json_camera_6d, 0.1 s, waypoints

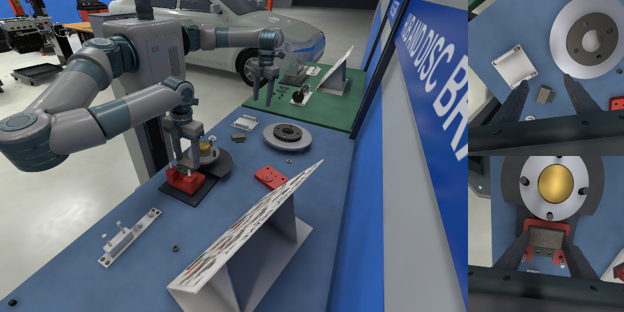R -164 20 769, -2 79 62, 88 31 -36, 66. L 132 -264 1029, -2 78 62, 63 49 -60, 71. Base. Camera 607, 2 -79 -62
{"right": {"position": [-0.164, 0.020, 0.769], "rotation": [0.472, -0.536, 0.700, 0.882, 0.309, -0.357], "gripper": 0.066}, "left": {"position": [0.132, -0.264, 1.029], "rotation": [0.775, -0.380, 0.505, 0.631, 0.491, -0.600], "gripper": 0.071}, "base": [0.000, 0.000, 0.000]}

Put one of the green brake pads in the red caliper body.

{"right": {"position": [-0.163, 0.026, 0.776], "rotation": [0.470, -0.537, 0.700, 0.882, 0.308, -0.356], "gripper": 0.055}, "left": {"position": [0.133, -0.264, 1.030], "rotation": [0.775, -0.380, 0.504, 0.631, 0.491, -0.600], "gripper": 0.071}, "base": [0.000, 0.000, 0.000]}
